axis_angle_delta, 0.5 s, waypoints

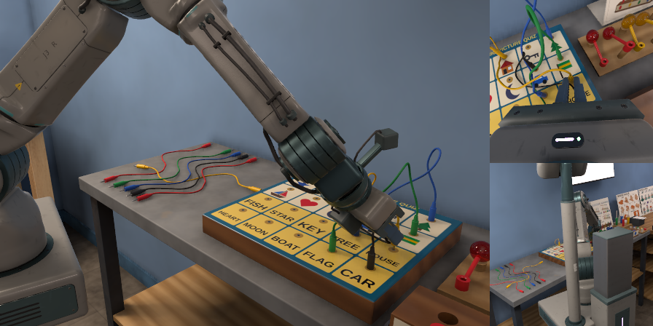R 592 -378 893, 70 -8 -71, -12 -99 -1, 9. Base. Camera 96 -759 1222, 48 81 -34, 86 -51 0

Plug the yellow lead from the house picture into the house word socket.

position: 0.0 0.0 -1.7; rotation: 0.44 0.89 0.08 0.4; gripper: 0.0
base: 0.0 0.0 0.0
